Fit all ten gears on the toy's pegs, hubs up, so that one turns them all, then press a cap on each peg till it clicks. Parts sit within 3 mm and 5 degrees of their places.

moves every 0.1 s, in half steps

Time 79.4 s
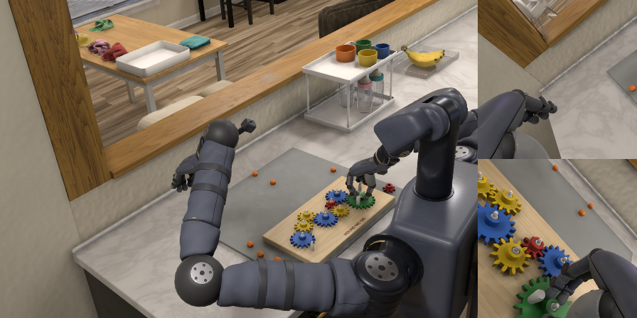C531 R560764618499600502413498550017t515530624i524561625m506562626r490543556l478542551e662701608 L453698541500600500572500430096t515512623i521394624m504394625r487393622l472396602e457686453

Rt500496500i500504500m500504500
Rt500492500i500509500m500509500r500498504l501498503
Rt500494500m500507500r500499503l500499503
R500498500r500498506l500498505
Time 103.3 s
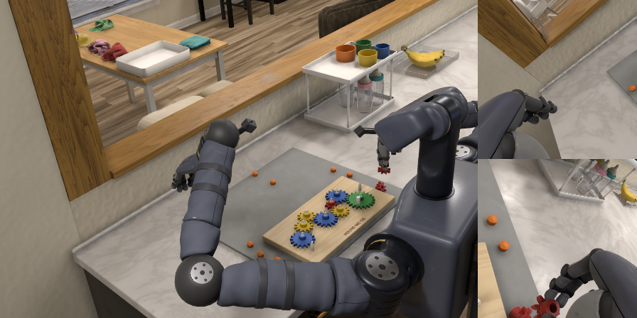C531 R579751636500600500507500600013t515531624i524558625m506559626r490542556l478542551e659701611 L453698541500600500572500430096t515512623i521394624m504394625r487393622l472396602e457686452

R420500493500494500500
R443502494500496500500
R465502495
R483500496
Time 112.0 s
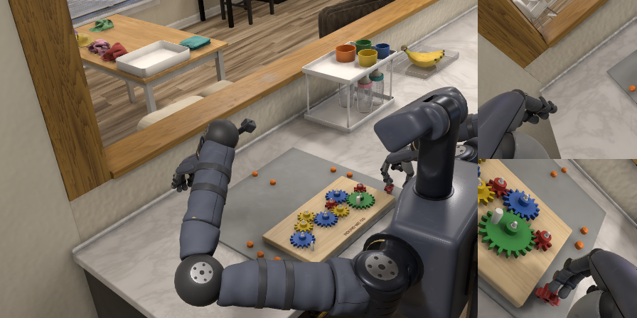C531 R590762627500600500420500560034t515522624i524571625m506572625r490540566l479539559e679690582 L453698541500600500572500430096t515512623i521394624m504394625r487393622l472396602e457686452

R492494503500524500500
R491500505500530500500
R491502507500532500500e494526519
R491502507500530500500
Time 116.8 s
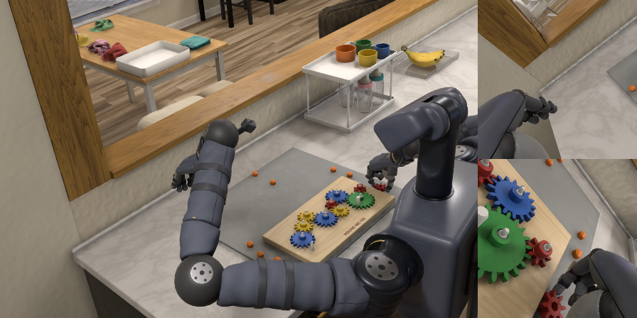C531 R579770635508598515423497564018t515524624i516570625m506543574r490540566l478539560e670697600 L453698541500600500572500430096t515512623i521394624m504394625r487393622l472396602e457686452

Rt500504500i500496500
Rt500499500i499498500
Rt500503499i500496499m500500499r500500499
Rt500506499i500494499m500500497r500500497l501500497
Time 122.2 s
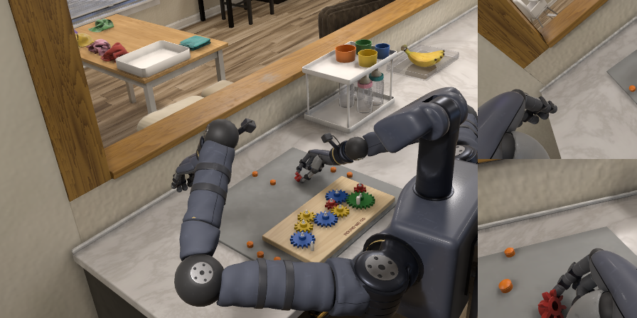C531 R519770660432572484474497596018t514525624i515570625m506544564r490543557l478542552e632712626 L453698541500600500572500430096t515512623i521394624m504394625r487393622l472396602e457686452

Rt500491500i500508500m500499503r500500502l500500501
Ri500506500m500499506r500498503l501497503
Rt501495500i500504500m500499507r500499503l500499503
Rt501498500m500500506r501497504l501498504
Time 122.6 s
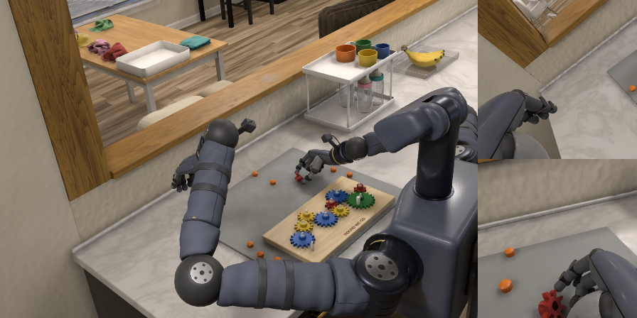C531 R519770660432571484474497596028t515517624i515577625m506543570r490541560l478540554e632712626 L453698541500600500572500430096t515512623i521394624m504394625r487393622l472396602e457686452

Rm500500504r500498504l501498503
Rl501499503
Rm500500502r500500502
Rl500500502
Rr500501502
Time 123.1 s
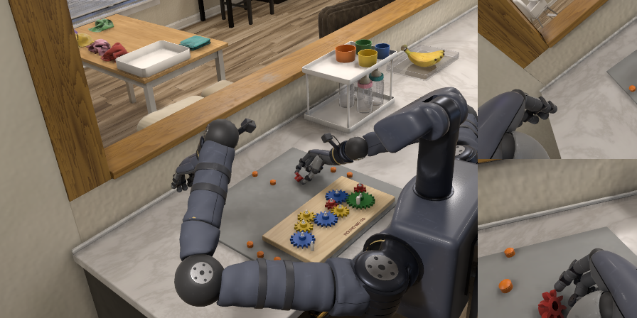C531 R519770660432572484474497596028t515517624i515577625m506543574r490539564l479539559e632712626 L453698541500600500572500430096t515512623i521394624m504394625r487393622l472396602e457686452

R500498500501500494500l500500501
R498498498506500481500
R496496497508500473500
R494496497510500470500
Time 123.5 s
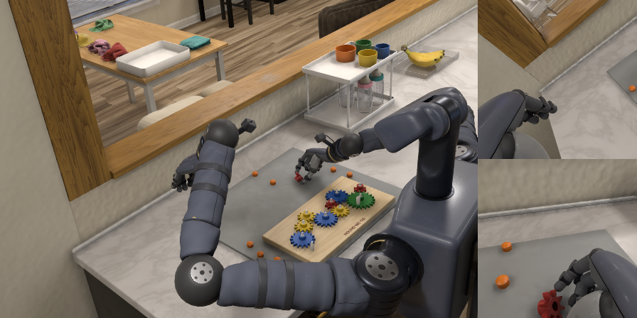C531 R519770660443581487474497596028t515517624i515577625m506543574r490540566l478539559e630710627 L453698541500600500572500430096t515512623i521394624m504394625r487393622l472396602e457686452

R496496499510498470500
R496496499510498468500
R496496499510500468500
R494498497510500466500
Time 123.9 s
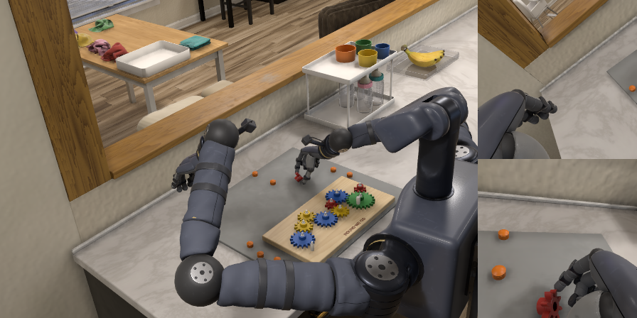C531 R519770659463593493472496596028t515517624i515577625m506543574r490540566l478539559e623709629 L453698541500600500572500430096t515512623i521394624m504394625r487393622l472396602e457686452

R494498497512498466500
R494498499512498466500
R494498499512500466500
R494500497512500466500
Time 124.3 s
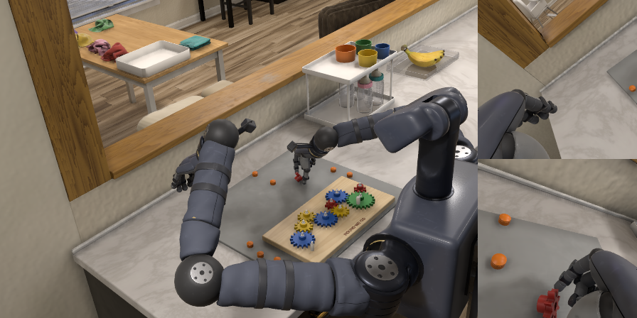C531 R518770659487599501470495595028t515517624i515577625m506543574r490540566l478539559e613708630 L453698541500600500572500430096t515512623i521394624m504394625r487393622l472396602e457686452

R494498499512500466500e440488504
R494500499511498464500
R492498497512498466500
R494502497510500466500
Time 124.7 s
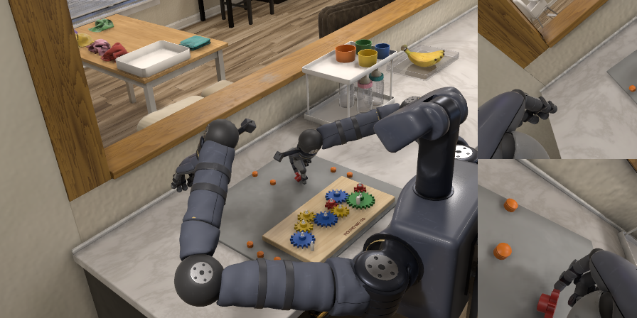C531 R518770659512599509468496595028t515517624i515577625m506543574r490540566l478539559e601705631 L453698541500600500572500430096t515512623i521394624m504394625r487393622l472396602e457686452

R494500499510500466500
R496502499512498466500
R494502497512498468500
R494502497510500470500
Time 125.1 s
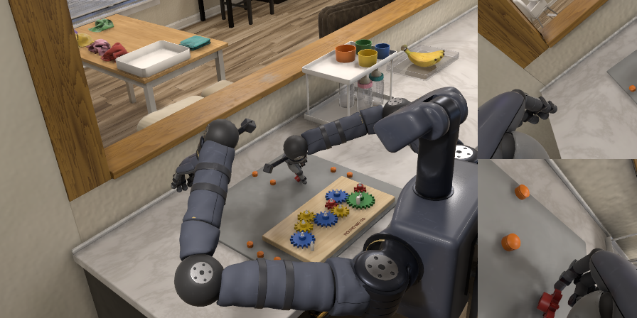C531 R518770659536592516466496594028t515517624i515577625m506543574r490540566l478539559e589705629 L453698541500600500572500430096t515512623i521394624m504394625r487393622l472396602e457686452

R494500497510500470500
R496502499510498470500
R498502498507498479500
R500502500503500490500
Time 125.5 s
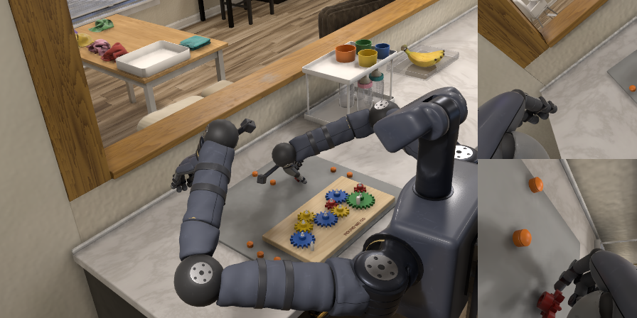C531 R517770659551583522465497594028t515517624i515577625m506543574r490540566l478539559e579705627 L453698541500600500572500430096t515512623i521394624m504394625r487393622l472396602e457686452

hold
hold
hold
R498500498t500505500i500495500
hold
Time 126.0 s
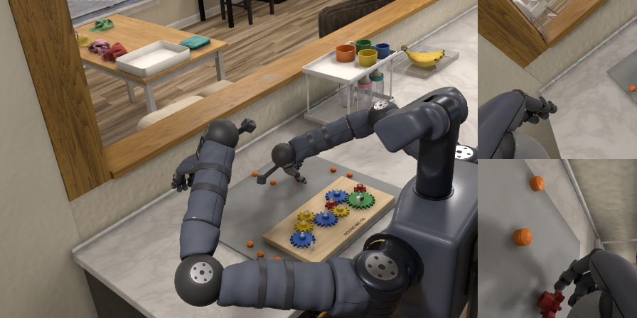C531 R518770659552583522465497594027t515518624i515576626m506543574r490540566l478539559e578705627 L453698541500600500572500430096t515512623i521394624m504394625r487393622l472396602e457686452

R498500500t500505500i500495500
Rt500504500i500495500
Rt500504500i500495500
Rt500504500i500495500
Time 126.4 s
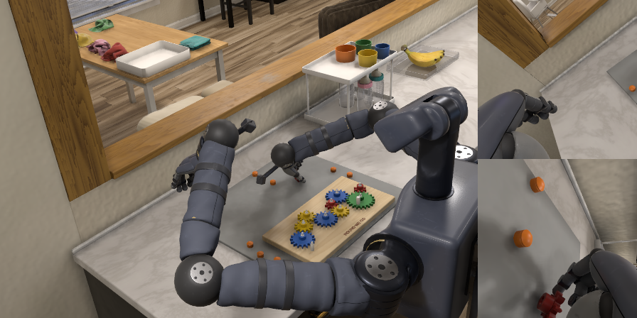C531 R517770659552583521465497594018t515523624i515569626m506543574r490540566l478539559e578705627 L453698541500600500572500430096t515512623i521394624m504394625r487393622l472396602e457686452

Rt500504500i500494500
Rt500503499i500496499m500500499
Rt501507498i501492497m500500497r500500497l501501498
Rt500508498i501492497
Rt501509498i501492498m500500497r500500497l501501497
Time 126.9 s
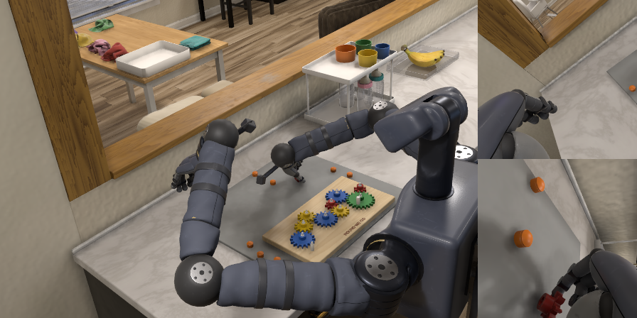C531 R517770659552583522465497594015t515525624i515566625m506543572r490540564l479539558e578705627 L453698541500600500572500430096t515512623i521394624m504394625r487393622l472396602e457686452

Rm500500497r500500497
Rm500500497l500500498
Rt500508499m500500497r500500497l500500498
hold
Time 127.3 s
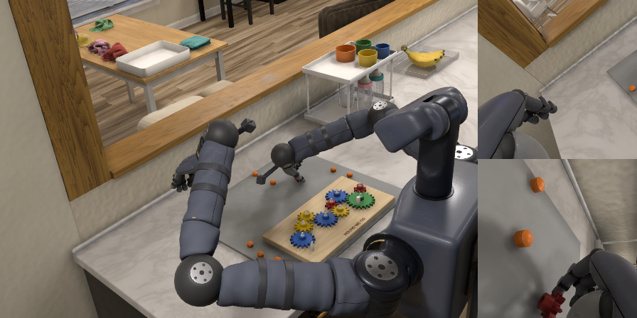C531 R517770659552583522465497594015t515525624i515567625m507543568r490540560l479540555e578705627 L453698541500600500572500430096t515512623i521394624m504394625r487393622l472396602e457686452

Rm500500497r500501497l500501498
hold
R500496500m500500497r500501498l500501498
R500494500500500502500
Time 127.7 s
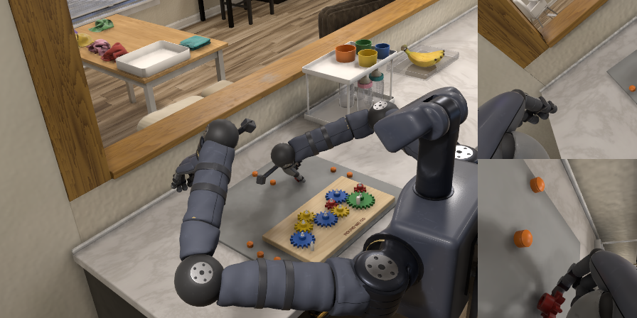C531 R517770659552583522465497594015t515525624i515567625m507543565r490541558l478541553e578705627 L453698541500600500572500430096t515512623i521394624m504394625r487393622l472396602e457686452

R502490500499500508500
R504490499494500515500m500501499r499501499l500501499
R506490501491500525500
R506492503488500532500
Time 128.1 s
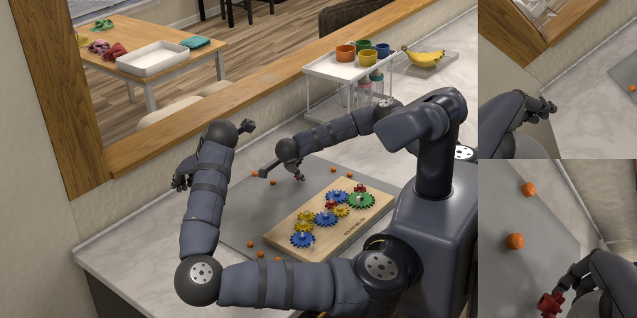C531 R517768659542589519465497594015t515525624i515567625m507544563r490542556l478542551e584704628 L453698541500600500572500430096t515512623i521394624m504394625r487393622l472396602e457686452

R506494503488500534500
R506498503488500534500
R506500501488500534500
R506500501486500534500
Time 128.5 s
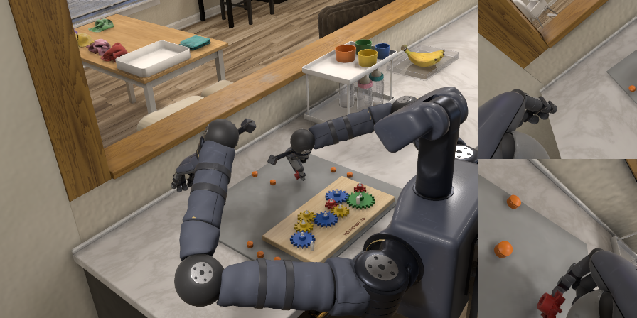C531 R518768659519598511466496594015t515525624i515567625m507544563r490542556l478542551e597704631 L453698541500600500572500430096t515512623i521394624m504394625r487393622l472396602e457686452

R506498501486500534500
R506500503488500534500
R506500503488500534500
R506500503488500534500
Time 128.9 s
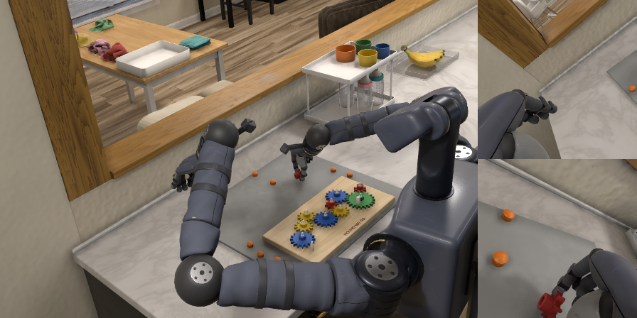C531 R518768659494600502467496594015t515525624i515567625m507544563r490542556l478542551e609706631 L453698541500600500572500430096t515512623i521394624m504394625r487393622l472396602e457686452

R506500501488500534500
R506502501488500534500
R506502501488500534500
R506502501488500534500
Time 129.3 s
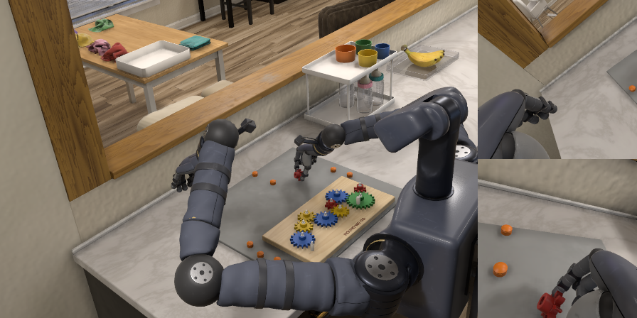C531 R518768659469595493468496595015t515525624i515567625m507544563r490542556l478542551e620708629 L453698541500600500572500430096t515512623i521394624m504394625r487393622l472396602e457686452

R506502501488500534500
R506504503488500534500
R506504503488498534500
R506506503488500534500
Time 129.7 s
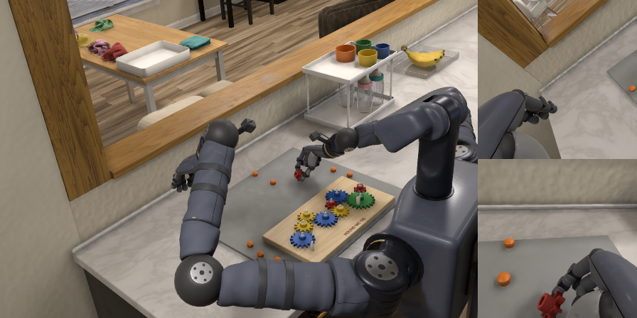C531 R519769660447584485469497595015t515525624i515567625m507544563r490542556l478542551e629710627 L453698541500600500572500430096t515512623i521394624m504394625r487393622l472396602e457686452

R506506501488500534500
R504508501488500532500
R504510501490500528500
R502510500493500521500
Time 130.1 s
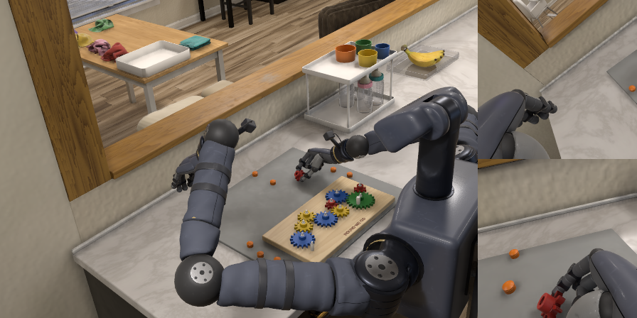C531 R519770660429568479469497595015t515525624i515567625m507544563r490542556l478542551e633712625 L453698541500600500572500430096t515512623i521394624m504394625r487393622l472396602e457686452

R502508500496500513500
R500506500
R500506500
hold
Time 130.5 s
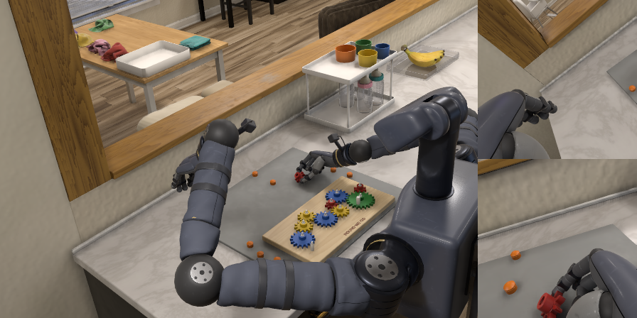C531 R519771660426563478469498595015t515525624i515567625m507544563r490542556l478542551e634714625 L453698541500600500572500430096t515512623i521394624m504394625r487393622l472396602e457686452

R500502500
hold
hold
Rt501506499i501494499r500501499
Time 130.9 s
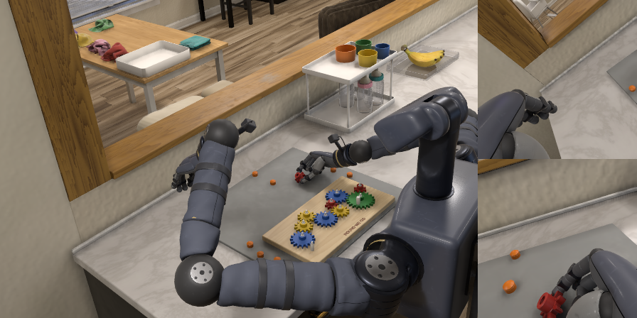C531 R519771660426563478470497595015t515525624i515567625m507544563r490542556l478542551e634715625 L453698541500600500572500430096t515512623i521394624m504394625r487393622l472396602e457686452

Rt500502500i500498500r500501500
Rt500499500i500501500r500499500
Rt500498500i500502500r500499500
Rt500497500i500503500
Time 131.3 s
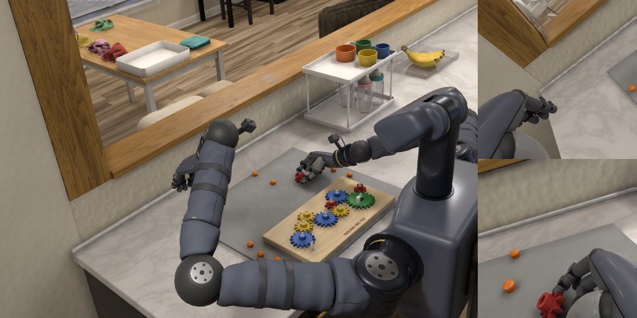C531 R519771660426563478470498595018t515524624i515569625m507544563r490542556l478542551e634715625 L453698541500600500572500430096t515512623i521394624m504394625r487393622l472396602e457686452

Rt500496500i500504500
Rt500490500i500510500m500499505r500499502l501498503
Rm500499507r500499506l500499503
Ri500506500m500499507r500499505l500499504
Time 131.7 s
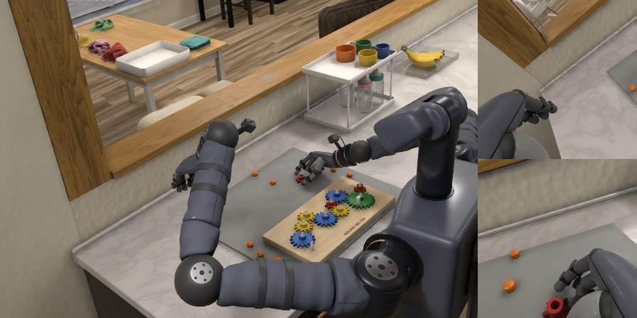C531 R519771660426563478470497595031t515515624i515578625m507543568r490541559l478541553e634715625 L453698541500600500572500430096t515512623i521394624m504394625r487393622l472396602e457686452

Rt500498500m500500506
Rr500500502
Rr500500502l500500502
Rr500500502
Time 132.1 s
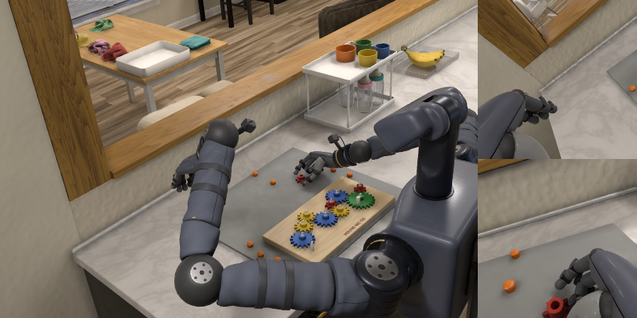C531 R519771660426563478470497595034t515513624i515580625m507543574r490540563l478540557e634715625 L453698541500600500572500430096t515512623i521394624m504394625r487393622l472396602e457686452

Rr500500502
Rr500500502l501500501
Rr500500502
hold
Rl500499501
R500498498
R500490498m500500501
R500480500l501500501
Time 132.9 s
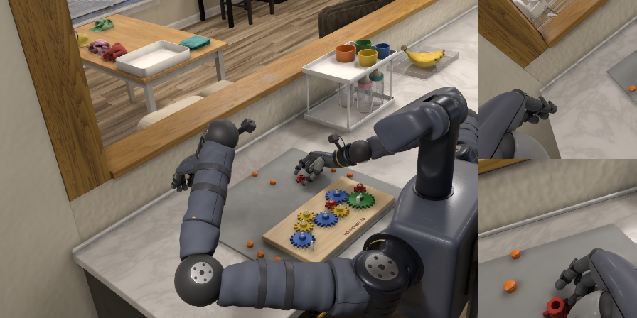C531 R519771660426563478470497595034t515513624i515580625m507543574r490540566l478539559e634714625 L453698541500600500572500430096t515512623i521394624m504394625r487393622l472396602e457686452

R500468500
R500462500
R500464500
R502472498
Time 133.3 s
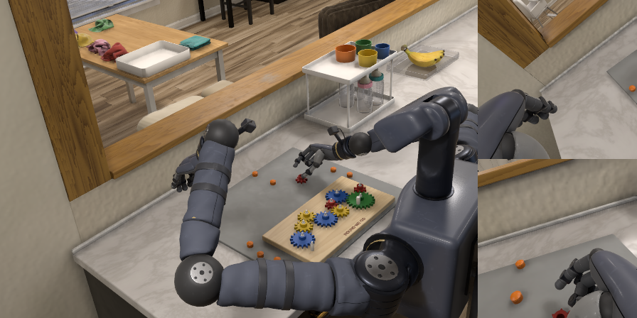C531 R519764660426563478470497595034t515513624i515580625m507543575r490540566l479540559e635711625 L453698541500600500572500430096t515512623i521394624m504394625r487393622l472396602e457686452

R500484498
hold
R500500500
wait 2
Rt500498501i501504501m499500504
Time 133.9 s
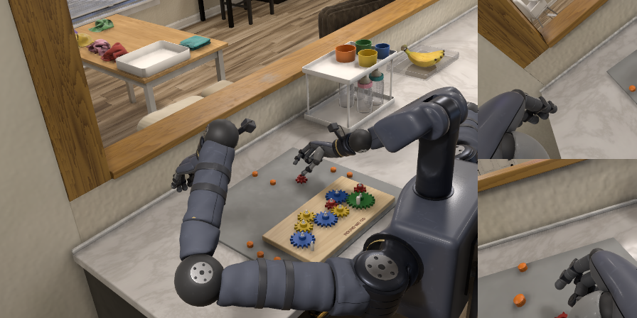C531 R519762660426563478470497595034t515513624i515580625m507543575r490540566l479540559e636710625 L453698541500600500572500430096t515512623i521394624m504394625r487393622l472396602e457686452

Rt500490501i503512501m499505522
Rt500481500i505519500m498528543
Rt500479498i506518499m499552543
Rt500485497i506512498m500551525
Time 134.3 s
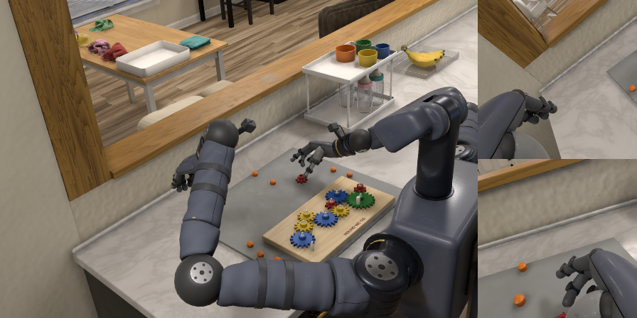C531 R519761660426563478470497595075t515494625i520599626m504570619r490540566l479540559e636710625 L453698541500600500572500430096t515512623i521394624m504394625r487393622l472396602e457686452

Ri504506498m503535506
Rm502516500
hold
R500500500500500498500t500508501i500495501m500496499
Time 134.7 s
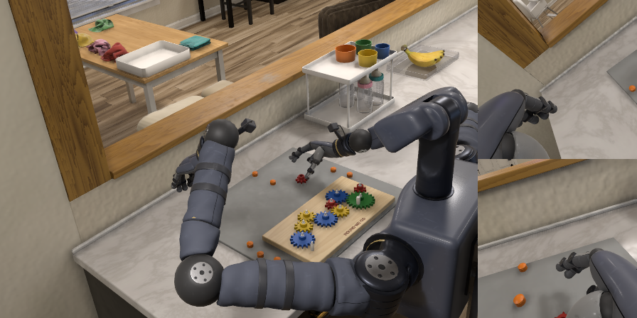C531 R519761660426563478470497595096t515487623i524605624m506605626r490540566l479540559e636710625 L453698541500600500572500430096t515512623i521394624m504394625r487393622l472396602e457686452

R500500500501500494500t500517502i500484502m500489500
R500500500504498487500t500516501i500484501m500488500
R498500498506498483500t500512500i500488500m500488500
R498500498508498481500t500511500i500490500m500488500
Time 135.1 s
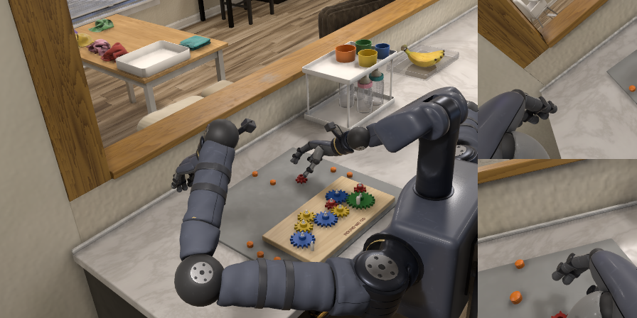C531 R519762660431570479469498595070t515505624i524588625m506592625r490540566l479540559e635709625 L453698541500600500572500430096t515512623i521394624m504394625r487393622l472396602e457686452

R498500498507498479500t500513500i500488500m500488500
R498500498507498477500t500513500i500488500m500488500
R498498498507498477500t500510500i500494500m500488500
R498500500509498479500t500502500i500495500m500495500
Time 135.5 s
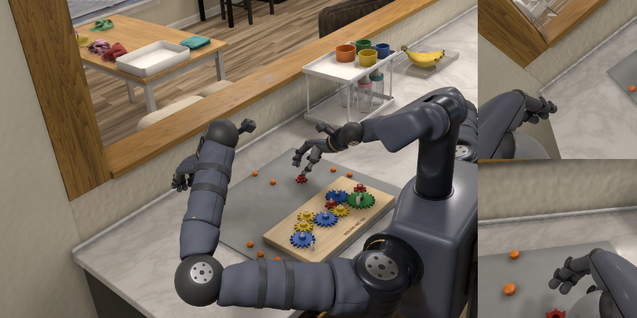C531 R519762660444581482467498594041t515520625i524575626m506576625r490540566l479540559e631708626 L453698541500600500572500430096t515512623i521394624m504394625r487393622l472396602e457686452

R498500498509498479500t500502500m500496500
R498500500507498479500t500502499i499497499
R496500499507498479500t500502500i500499500m500498500
R496500499507500477500t500502500i500498500
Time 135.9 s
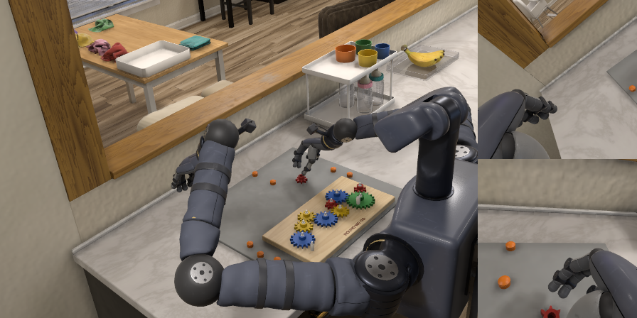C531 R519763660457589486465498594035t515522624i523571625m506572625r490540566l479540559e627707628 L453698541500600500572500430096t515512623i521394624m504394625r487393622l472396602e457686452

R498500498507500477500t500500501i500500501
R498500500507498479500
R498500500507498479500t500499500i500501500
R498502498507498479500
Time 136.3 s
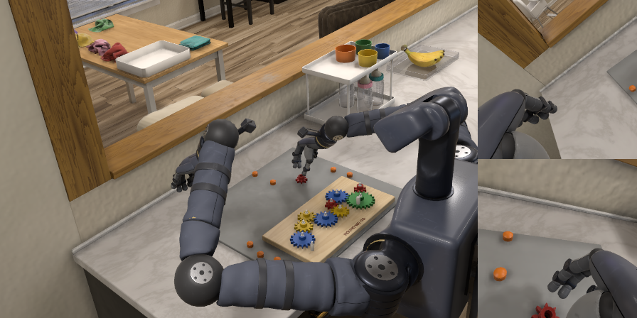C531 R519763660473596491464499593034t515522625i524571626m506572625r490540566l479540559e621707629 L453698541500600500572500430096t515512623i521394624m504394625r487393622l472396602e457686452

R496502499509498479500
R496502499509498479500
R498502498507500477500
R498502498507500479500
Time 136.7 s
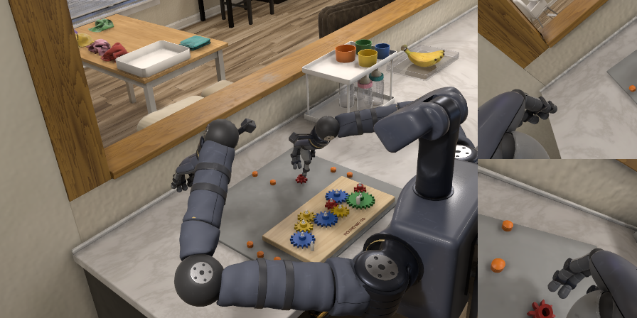C531 R519764660489599496463499593035t515522625i524572626m506572625r490540566l479540559e614706630 L453698541500600500572500430096t515512623i521394624m504394625r487393622l472396602e457686452

R498500498506498481500
R498502498506498485500
R500502500503500492500
hold
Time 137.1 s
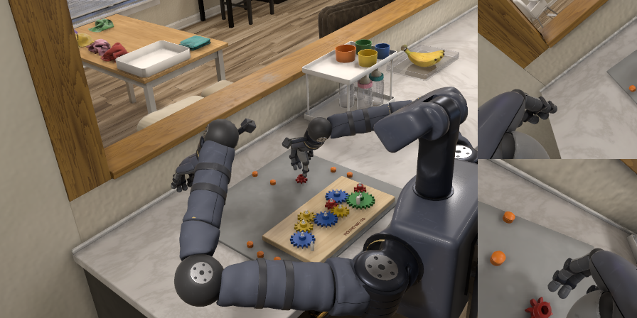C531 R519764660500600500462500593035t515522625i524572626m506572625r490540566l479540559e610705631 L453698541500600500572500430096t515512623i521394624m504394625r487393622l472396602e457686452

hold
hold
R500508500t500506500i500494500m500495500
R498516500
R498522498t500506500i500494500m500495500
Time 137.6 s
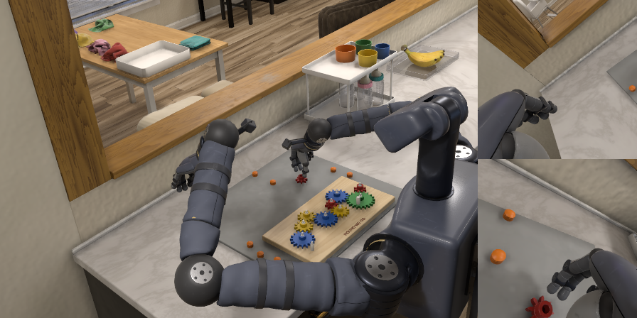C531 R519766660500600500462500593027t515526625i524567626m506568625r490540566l479540559e609706631 L453698541500600500572500430096t515512623i521394624m504394625r487393622l472396602e457686452

R500522498t500505500i500494500m500495500
R500516500t500505500i500494500m500495500
R500508500t500504500i500494500m500495500
Rt500505500i500494500m500495500
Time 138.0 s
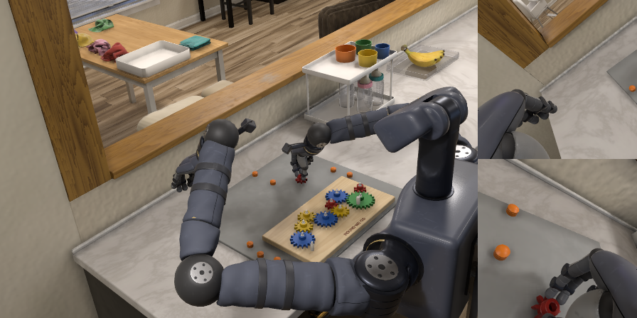C531 R519769660500600500462500593016t515531625i524560626m506562626r490540566l479540559e609707631 L453698541500600500572500430096t515512623i521394624m504394625r487393622l472396602e457686452

Rt500503499i500498499m500499499
R500502500t501509497i499496498m500497498r500500498l500500499
Rt502515495i498494497m500494497r500500497l500500497
Rt502516494i498492497m500493497r500500497
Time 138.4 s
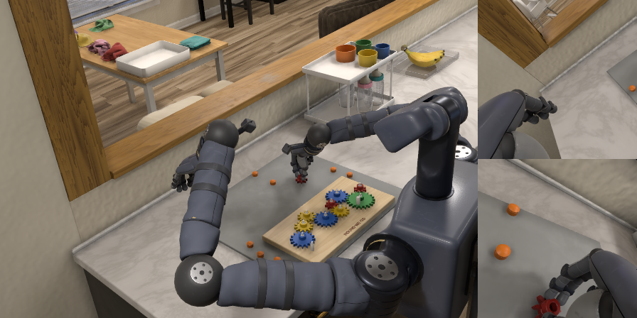C531 R519769660500600500462500593013t515533624i524559625m506561625r490540564l479540557e609707631 L453698541500600500572500430096t515512623i521394624m504394625r487393622l472396602e457686452

Rt502515495m500493497r500500497l501500498
Rr500500497l501501498
Rr500500497l501500498
R500498500r500500497l500500498
R500490500
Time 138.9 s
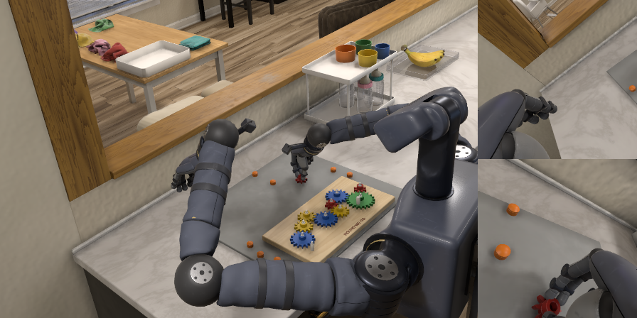C531 R519769660500600500462500593012t515533624i524559625m507561625r490540560l479540554e609707631 L453698541500600500572500430096t515512623i521394624m504394625r487393622l472396602e457686452

R500476498r500501497l500500498
R500454488500498500500
R500436474500494500500
R500432452500488500500t501515495r500501499l500501499
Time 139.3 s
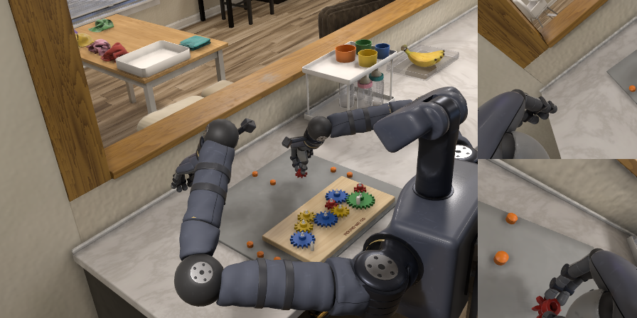C531 R519761657500600500461500592012t515533624i524559625m507561625r490541557l479540552e610704631 L453698541500600500572500430096t515512623i521394624m504394625r487393622l472396602e457686452

R499438430500484500500
R498458411500480500500
R499476399500478498500r499501499l500501499
R500490393500478498500
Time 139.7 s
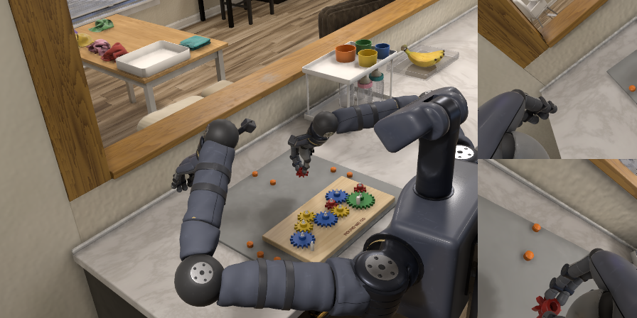C531 R519751639500600500448500586012t515533624i524559625m507561625r490542557l478541552e612702631 L453698541500600500572500430096t515512623i521394624m504394625r487393622l472396602e457686452

R499498389500480500500
R499502389500480500500
R498500391498478500500
R498500391498478500500
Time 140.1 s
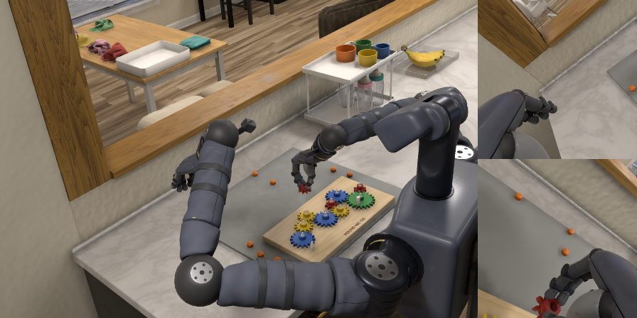C531 R518751616499600501436499576012t515533624i524559625m507561625r490542556l478542551e609702631 L453698541500600500572500430096t515512623i521394624m504394625r487393622l472396602e457686452

R498500391500478498500
R498500391500478498500
R498500391498478500500e441490496
R500500393498482500500e430494493
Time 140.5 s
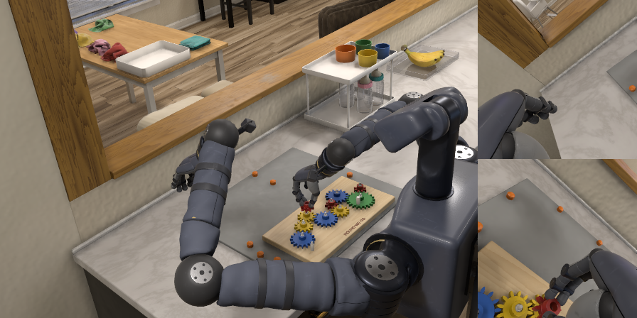C531 R518751592500600500424499565012t515533624i524559625m507561625r490542556l478542551e597701631 L453698541500600500572500430096t515512623i521394624m504394625r487393622l472396602e457686452

R499500399500486500500e419496487 Le500498498
R498502413500490500500
R499502430
R500498452
